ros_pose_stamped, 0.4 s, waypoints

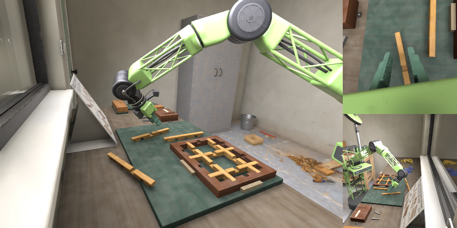R 963 -159 80, -46 -45 -76, -71 71 1, 36. Base. Camera 859 613 365, 5 -96 -29, -100 -6 5
pose: {position: {x: 0.9625, y: -0.1591, z: 0.0797}, orientation: {x: 0.361, y: -0.867, z: 0.129, w: 0.319}}
gripper: {position: 0.0356}
base: {forward: 0.0000, left: 0.0000, turn_left: 0.000}

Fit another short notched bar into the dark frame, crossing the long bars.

pose: {position: {x: 0.9632, y: -0.1596, z: 0.0309}, orientation: {x: 0.360, y: -0.868, z: 0.132, w: 0.315}}
base: {forward: 0.0000, left: 0.0000, turn_left: 0.001}
